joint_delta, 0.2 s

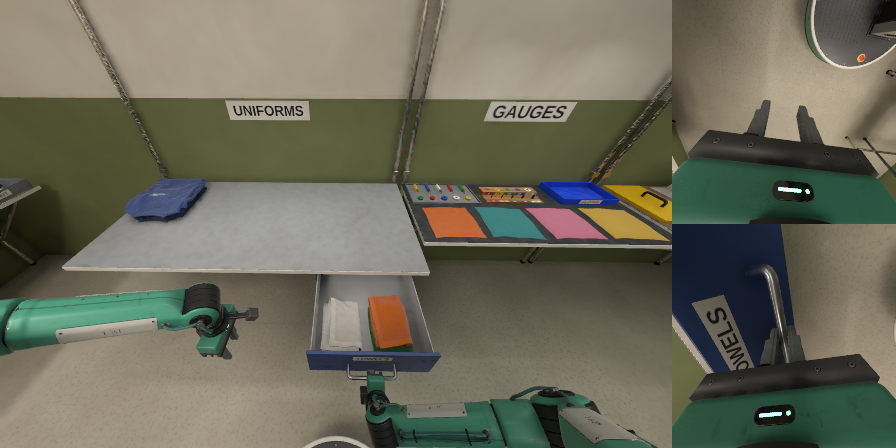R joints 25 31 -98 98 -25 -72 16, 385 -118 680, 70 -2 -71, -71 0 -70, 12. L joints 72 64 -107 126 -117 70 -23, 394 291 909, -1 0 -100, -100 2 1, 40. Torso joints 761. Base. Head 0 40. Camera 137 1 1562, 77 0 -64, 0 -100 0

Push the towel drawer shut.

R523494518470523534487488 L500500500499501500499500 B500500500
